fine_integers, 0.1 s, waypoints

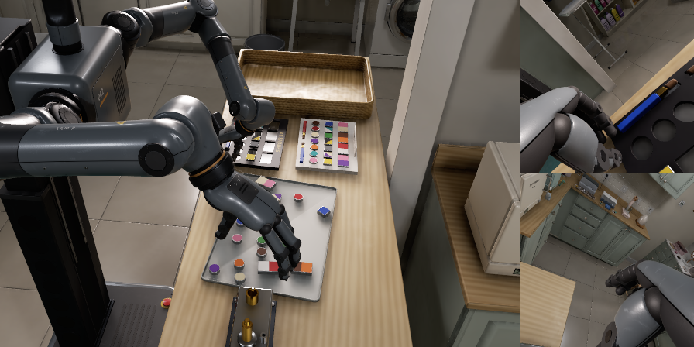R 503 -486 450, 0 0 -100, 94 -35 0, 96, tips 17 -13 122, 29 106 123, 6 107 125, -18 107 121. L 364 264 37, 1 0 -100, 99 -16 1, 16, tips 17 -30 124, 25 -63 124, 6 -63 124, -13 -40 67. Base. Camera 534 -1025 1033, -4 77 -63, 100 7 2
50277,-48607,45042,25768,17930,27,9600,1685,-1272,12193,2906,10597,12349,560,10700,12461,-1797,10679,12108,36423,26412,3650,23919,20276,151,1647,1691,-3005,12393,2494,-6268,12400,560,-6336,12437,-1311,-4030,6663,0,0,0

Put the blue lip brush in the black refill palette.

50268,-48583,45059,25766,17929,25,9600,1682,-1267,12195,2905,10593,12350,560,10697,12462,-1797,10676,12109,36514,26810,3741,23927,20302,175,1575,1703,-3055,12401,2498,-6219,12437,560,-6182,12460,-1315,-4029,6673,-2,4,-2
